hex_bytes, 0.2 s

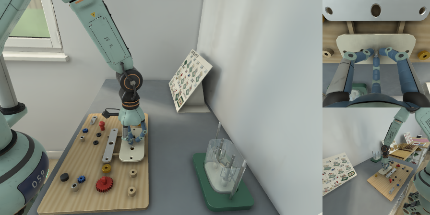R -92 443 523, 1 100 1, 44 -1 90, 15, tips 0 -15 146, 14 8 147, -14 8 146. Base. Camera 492, 2 49 87, 100 -4 0

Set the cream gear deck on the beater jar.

800800800800800800F1080080A8007EE7F68008127F6800800800800
